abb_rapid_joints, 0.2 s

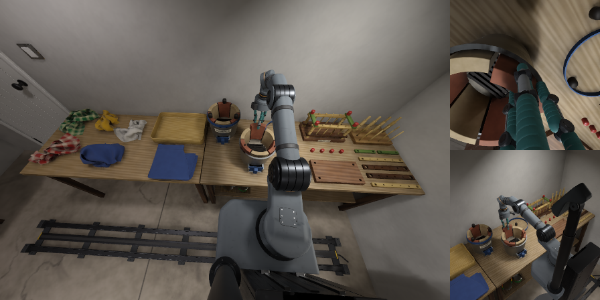R joints 7 -8 69 47 -24 84 -112, 690 -5 214, -11 -1 -99, 99 0 -11, 32. Torso joints 869. Base. Camera 11 173 950, 54 3 -84, 6 -100 0
MoveAbsJ [6.6,-8.2,68.9,46.6,-24.5,84.1,-112.4], vmax, fine, tool0;
g_MoveTo 31.9;
Set_torso [869.4];
Set_base [0.0,0.0,0.0];

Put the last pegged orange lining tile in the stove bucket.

MoveAbsJ [7.0,-8.7,69.8,48.3,-23.2,80.8,-111.0], vmax, fine, tool0;
g_MoveTo 0.0;
